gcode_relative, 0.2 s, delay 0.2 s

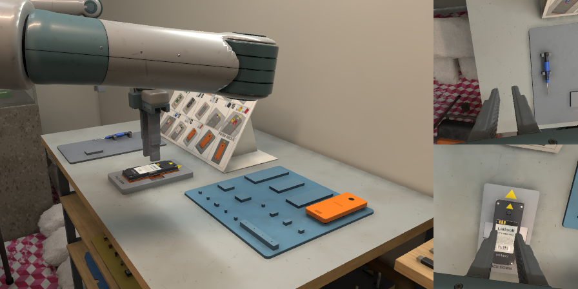R 510 -227 67, 0 0 -100, -45 -89 0, 30. L 733 172 158, 0 -1 -100, -41 -91 1, 23. Base. Camera -183 -811 402, 82 47 -33, 50 -87 0

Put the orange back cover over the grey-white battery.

T1 G91 G1 X4.1 Y-38.5 Z7.6 A0.0 B0.0 C0.0 S33.4
